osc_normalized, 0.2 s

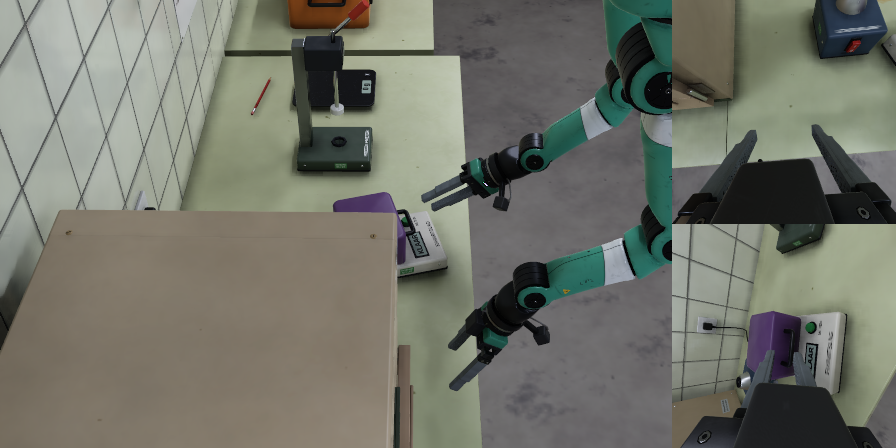R 277 -208 144, 82 -3 -57, -57 -17 -80, 27. L 238 199 117, 48 0 -88, 0 -100 0, 80. Base. Camera 322 1223 1442, 8 -72 -69, -100 -7 -5

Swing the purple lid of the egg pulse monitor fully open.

[0.000, 0.000, -0.080, 0.000, 0.000, 0.000, 0.32, -0.001, 0.000, -0.077, 0.000, 0.000, 0.000, -1.00, 0.000, 0.000, 0.000]
